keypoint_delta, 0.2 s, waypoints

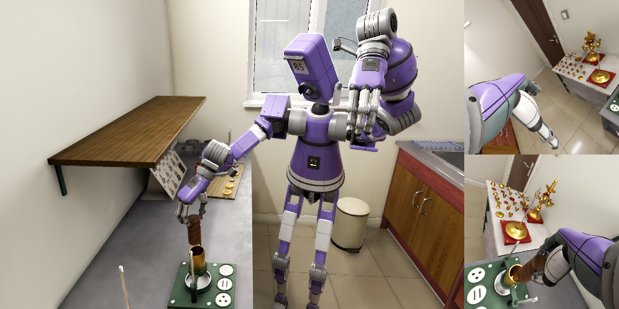R -121 518 725, -3 100 -1, -76 -3 -65, 34, tips 16 20 124, 24 69 125, 6 69 125, -10 43 55. L 272 163 595, 0 100 0, 39 0 92, 96, tips 15 12 123, 21 -106 124, 4 -106 125, -13 -107 122. Base. Camera 783, 0 38 93, 100 0 0

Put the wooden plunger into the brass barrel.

R507503487492500490515501508t502529492i498487496m500486494r500500500 L500500500 B500500500
